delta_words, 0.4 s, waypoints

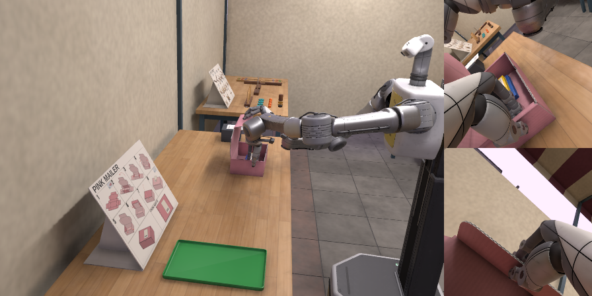R 133 548 1833, -92 32 21, -32 -95 1, 0, tips 17 44 134, 26 57 136, 7 57 134, -11 56 131. L 169 719 1696, -8 100 2, -22 0 -98, 4, tips 17 -39 134, 22 -59 135, 7 -59 135, -12 -59 131. Base. Camera 784, 1 36 93, 100 -3 0

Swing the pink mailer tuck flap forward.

R right 3 down 24 tipleft 2t500500500i500501500m500501500r500501500 L right 0 tipaway 0 close 4t502466483i500518491m499509495r501505498 B500500500
